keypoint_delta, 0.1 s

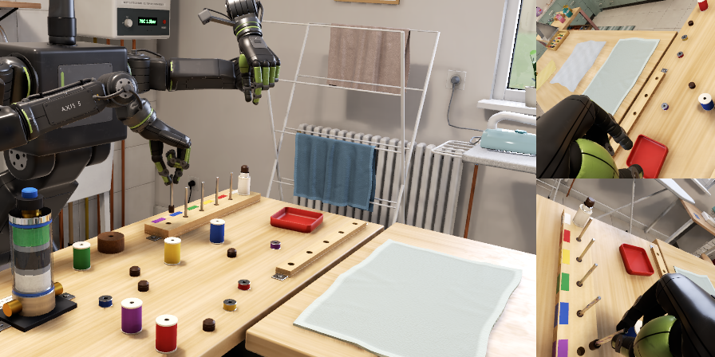R -181 352 1246, 7 100 2, 88 -7 46, 0, tips 15 40 124, 16 57 126, 6 44 67, -10 41 60, -21 40 54. L -24 194 1401, -1 100 0, -50 0 87, 8, tips 15 -30 125, 16 -64 126, 6 -43 74, -10 -40 66, -21 -39 59. Base. Camera 476, 2 26 96, 100 -6 0

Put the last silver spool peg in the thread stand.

R495503502500500500500500501t501507498i501493498m500500500r500500500l500500500 L500500500498500504502500496t500500500i500500500m500500500r500500500l500500499 B500500500
